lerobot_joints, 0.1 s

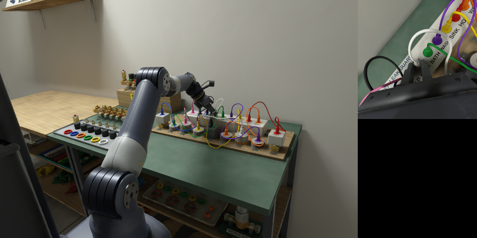R joints -12 59 39 -31 60 60, 778 49 944, 47 -36 -80, -61 -79 0, 20. Torso joints 431. Base. Camera -235 -432 1362, 77 53 -37, 54 -84 -8
{"j1.pos": -11.9, "j2.pos": 58.8, "j3.pos": 39.1, "j4.pos": -31.5, "j5.pos": 60.2, "j6.pos": 60.4, "grip.pos": 19, "t1.pos": 430.9, "forward.pos": 0.0, "left.pos": 0.0, "turn_left.pos": 0.0}

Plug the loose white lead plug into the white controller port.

{"j1.pos": -11.9, "j2.pos": 58.8, "j3.pos": 39.1, "j4.pos": -31.5, "j5.pos": 60.2, "j6.pos": 60.4, "grip.pos": 27, "t1.pos": 431.0, "forward.pos": -0.1, "left.pos": 0.0, "turn_left.pos": 0.0}
